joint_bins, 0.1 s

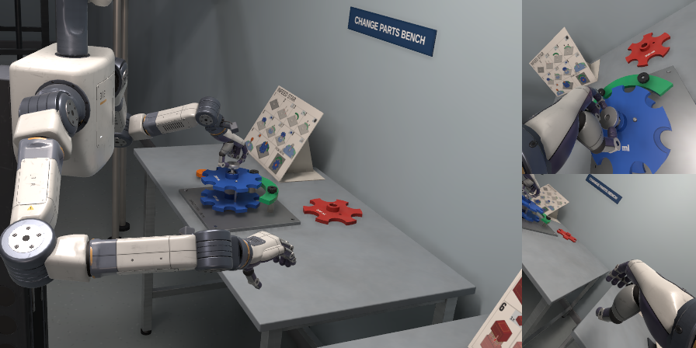R joints 16 60 -15 93 116 -50 -61, 559 -320 213, 31 40 -86, 53 68 50, 56, tips 15 11 125, 21 82 126, 4 82 125, -12 83 122, -27 85 109. L joints -11 45 13 125 18 -93 57, 419 461 147, 0 -1 -100, -68 -73 1, 24, tips 17 -20 107, 16 -74 107, 6 -45 63, -10 -43 56, -22 -42 51. Torso joints 832. Base. Camera 548 -1542 887, -2 94 -35, 100 5 8

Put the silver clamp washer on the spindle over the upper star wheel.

128 128 128 128 128 128 128 148 128 128 128 128 128 128 128 128 128 128 128 128 128 128 128 126 126 127 126 125 132 128 22 128 128 128 128 128 128 128 128 128 128 128 128 128 128 128 128 128 128 128
